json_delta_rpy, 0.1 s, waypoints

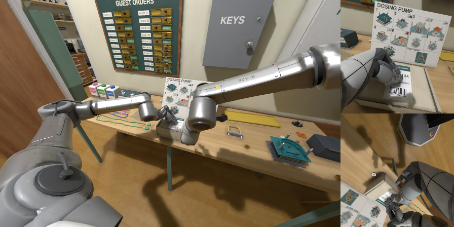R 524 146 976, 79 42 -45, -47 -6 -88, 20, tips 14 25 134, 17 75 136, 7 47 80, -11 43 71. L 641 269 897, 32 -59 -74, -87 -50 3, 0, tips 17 -41 135, 18 -62 136, 7 -47 80, -11 -44 71. Base. Head 27 36. Camera 132 43 1363, 72 37 -59, 46 -89 0

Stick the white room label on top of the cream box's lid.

{"right": {"position": {"x": 0.3, "y": -22.4, "z": 10.0}, "rotation": {"roll": 0.2, "pitch": -0.4, "yaw": -0.1}, "thumb": {"thumb_x": 0.4, "thumb_y": 0.6, "thumb_z": 0.0}, "index": {"index_x": -0.1, "index_y": 0.2, "index_z": 0.0}, "middle": {"middle_x": 0.0, "middle_y": 0.0, "middle_z": -0.3}, "ring": {"ring_x": 0.0, "ring_y": -0.1, "ring_z": -1.3}}, "left": {"position": {"x": -4.4, "y": -2.3, "z": 5.0}, "rotation": {"roll": 0.2, "pitch": 0.1, "yaw": 0.3}, "grip": 0.01, "thumb": {"thumb_x": -0.2, "thumb_y": 1.1, "thumb_z": 0.1}, "index": {"index_x": -1.0, "index_y": 1.8, "index_z": 0.0}, "middle": {"middle_x": 0.0, "middle_y": -0.1, "middle_z": -0.4}, "ring": {"ring_x": 0.0, "ring_y": 0.0, "ring_z": 0.1}}, "base": {"forward": -0.1, "left": 0.3, "turn_left": 0.0}, "head": {"pan": -0.1, "tilt": 0.0}}
